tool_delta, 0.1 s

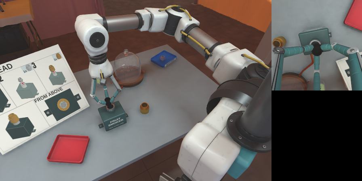R -139 527 473, 0 100 0, -97 0 25, 20, tips 0 -15 199, 14 9 199, -14 9 199. Base. Camera 688, -3 71 70, 100 4 0

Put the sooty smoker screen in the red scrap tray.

R542529486501500501485t500510497i487492495m513492495 B500500500
